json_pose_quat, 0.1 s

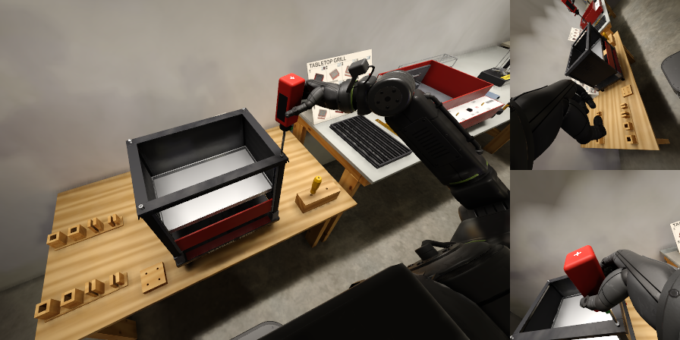R 490 -268 590, 23 86 -46, 97 -26 0, 41, tips 12 10 105, 16 62 104, 3 65 105, -11 70 102, -24 60 92. L 314 512 490, 17 5 -98, -46 89 -3, 8, tips 14 -25 90, 14 -55 92, 5 -37 62, -8 -33 55, -18 -33 50. Base. Head -23 49. Camera 124 -31 858, 60 -26 -75, -40 -92 0
{"right": {"position": [0.490, -0.268, 0.590], "rotation": [0.316, -0.679, -0.519, -0.411], "gripper": 0.041, "thumb": [0.012, 0.010, 0.105], "index": [0.016, 0.062, 0.104], "middle": [0.003, 0.065, 0.105], "ring": [-0.011, 0.070, 0.102], "little": [-0.024, 0.060, 0.092]}, "left": {"position": [0.314, 0.512, 0.490], "rotation": [0.087, -0.237, 0.967, 0.006], "gripper": 0.008, "thumb": [0.014, -0.025, 0.090], "index": [0.014, -0.055, 0.092], "middle": [0.005, -0.037, 0.062], "ring": [-0.008, -0.033, 0.055], "little": [-0.018, -0.033, 0.050]}, "base": [0.000, 0.000, 0.000], "head": [-0.408, 0.851]}

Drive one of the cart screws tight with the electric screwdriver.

{"right": {"position": [0.490, -0.268, 0.587], "gripper": 0.026, "thumb": [0.016, 0.058, 0.084], "index": [0.017, 0.036, 0.096], "middle": [0.004, 0.050, 0.101], "ring": [-0.010, 0.063, 0.101], "little": [-0.023, 0.060, 0.092]}, "left": {"position": [0.313, 0.512, 0.490], "rotation": [0.088, -0.238, 0.967, 0.005], "gripper": 0.009, "thumb": [0.015, -0.024, 0.090], "ring": [-0.008, -0.033, 0.056], "little": [-0.018, -0.032, 0.050]}}
